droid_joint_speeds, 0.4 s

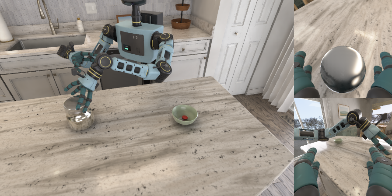R joints 31 19 -9 106 -79 78 -132, 477 -38 182, 5 100 -7, 100 -5 -5, 112, tips 19 -66 131, 19 66 131, -19 66 131, -19 -66 131. L joints 72 27 -50 77 -130 67 -72, 712 123 134, 72 -27 -64, -35 -94 0, 112, tips 19 83 120, 19 -84 120, -19 -80 123, -19 80 123. Torso joints 647. Camera 1033 726 592, -66 -45 -60, -55 84 -2

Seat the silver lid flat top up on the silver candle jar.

[0.00, 0.00, 0.00, 0.00, 0.00, 0.00, 0.00, 0.00, 0.000, 0.000, 0.000, 0.000, 0.000, 0.000, 0.000, 0.000, 0.000, 0.000, 0.000, 0.000, 0.02, 0.00, 0.01, 0.01, 0.01, 0.02, 0.00, 0.00, 0.000, 0.000, 0.000, 0.000, 0.000, 0.000, 0.000, 0.000, 0.000, 0.000, 0.000, 0.000, 0.000]
